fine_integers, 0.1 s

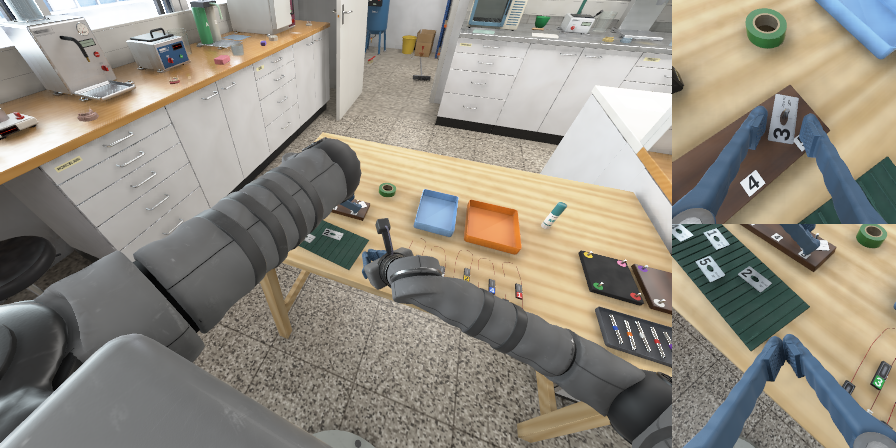R 516 133 75, 57 47 -67, 75 -64 19, 0. L 734 270 36, 51 -48 -71, -68 -73 0, 39. Camera 93 34 628, 64 29 -71, 42 -91 0
51618,13320,7470,-24262,-12420,-11821,0,73406,26974,3632,24931,-9740,10180,3857

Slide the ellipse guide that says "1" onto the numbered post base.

52449,14987,7206,-23808,-12778,-11882,39,73325,27044,5336,24936,-9815,10130,3857
